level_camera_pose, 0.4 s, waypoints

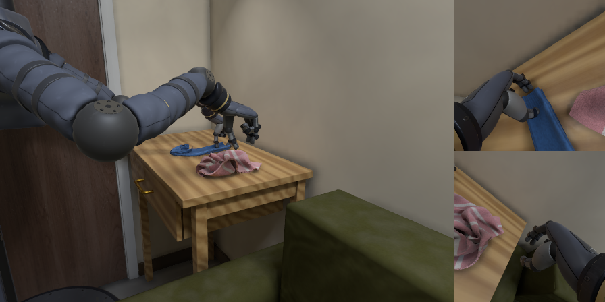R 46 210 823, 18 98 12, 82 -21 53, 35, tips 15 22 124, 24 72 125, 6 71 125, -10 40 66, -21 39 60. L -15 328 1230, -5 100 -4, -78 -6 -62, 44, tips 15 -17 124, 24 -76 125, 7 -76 125, -10 -40 66, -21 -39 60. Base. Camera 1144, 0 28 96, 100 0 0
R512553456518598512582479553035t500500500i500500500m500500500r500500500l500500500 L496582558495600496422494438044t500500500i500500500m500500500r500500500l500500500 B500500500

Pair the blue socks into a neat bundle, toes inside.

R512553456517598512582479554035i500499500m500499500r500500499 L495583557494600496422493438031t500492500i500505500m500508500l500500499
